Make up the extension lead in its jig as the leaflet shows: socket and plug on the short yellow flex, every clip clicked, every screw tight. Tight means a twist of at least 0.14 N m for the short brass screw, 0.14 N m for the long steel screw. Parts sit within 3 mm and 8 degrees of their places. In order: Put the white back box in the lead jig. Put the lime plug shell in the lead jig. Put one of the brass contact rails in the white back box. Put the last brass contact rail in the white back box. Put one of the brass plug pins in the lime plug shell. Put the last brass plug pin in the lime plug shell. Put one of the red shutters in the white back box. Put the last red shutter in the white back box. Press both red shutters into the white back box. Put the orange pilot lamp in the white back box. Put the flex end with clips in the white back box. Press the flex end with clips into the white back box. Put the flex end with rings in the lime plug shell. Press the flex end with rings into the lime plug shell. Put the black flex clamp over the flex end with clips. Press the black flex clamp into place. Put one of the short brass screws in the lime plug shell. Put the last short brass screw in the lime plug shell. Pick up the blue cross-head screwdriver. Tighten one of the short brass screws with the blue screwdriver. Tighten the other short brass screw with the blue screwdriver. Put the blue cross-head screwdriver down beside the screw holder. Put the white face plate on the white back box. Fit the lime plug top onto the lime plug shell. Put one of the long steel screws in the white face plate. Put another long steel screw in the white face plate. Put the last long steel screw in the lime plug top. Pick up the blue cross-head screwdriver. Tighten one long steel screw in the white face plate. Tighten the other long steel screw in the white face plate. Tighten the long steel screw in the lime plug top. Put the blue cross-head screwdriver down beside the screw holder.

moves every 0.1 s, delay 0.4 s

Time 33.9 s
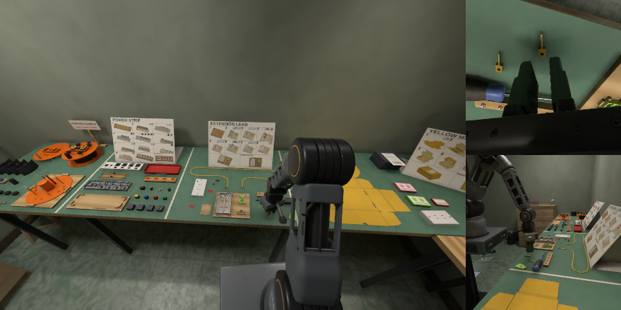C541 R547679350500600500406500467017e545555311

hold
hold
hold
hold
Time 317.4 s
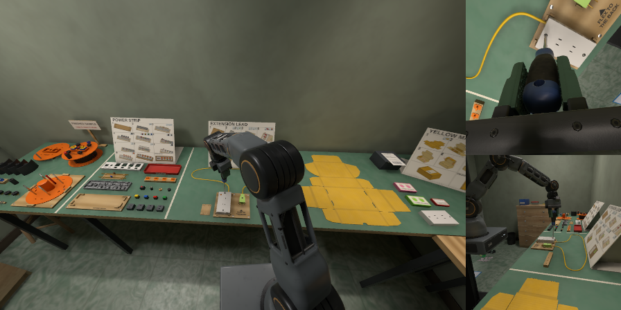C541 R491638377515599507548499412031e520554304

R500502500501561499500
R500502499502562499500
R499502499502562499500
R499502500501561499500
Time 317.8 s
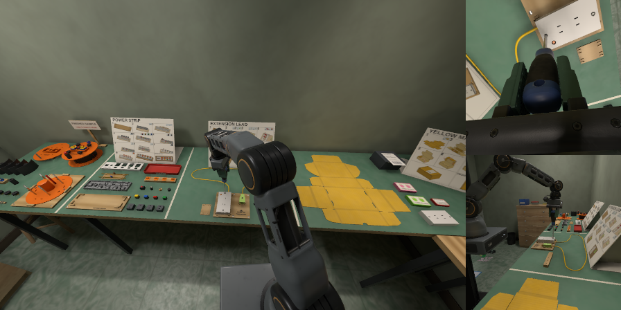C541 R491638376515599492462499408031e519558309

R499502501500561499500
R499502501501561499500
R499502501501561499500
R499503501500561499500
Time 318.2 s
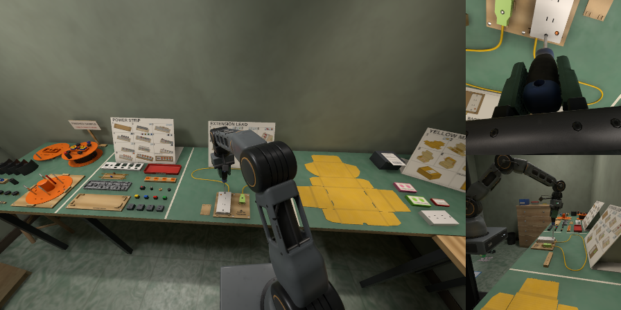C541 R491638375504598483404499472031e521559311

R499503502500562499500
R499503501500562499500
R500503501500561499500
R500503501500557499500
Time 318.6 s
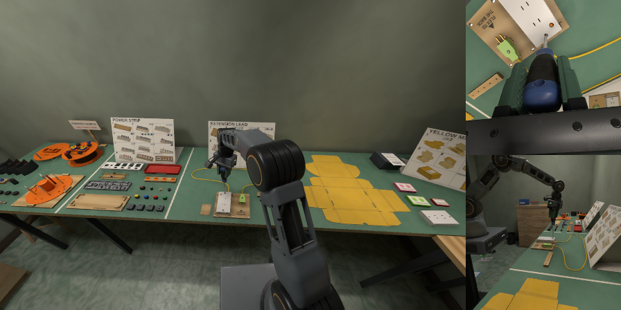C541 R490638376488598487425500566031e525556309

R500503501500537499500
hold
hold
hold
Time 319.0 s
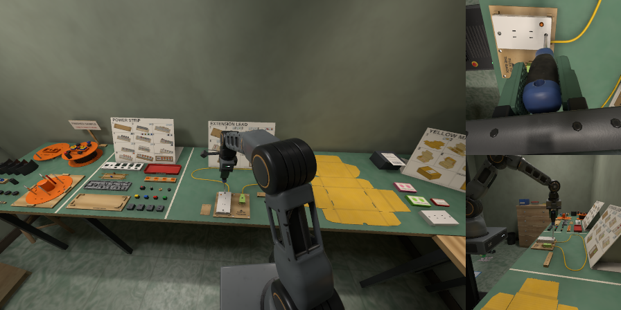C541 R490638376482598501504500600031e527552304

R500499500500495500500
R500496500500486500500
R500495500500469500500
R500497499500454500500
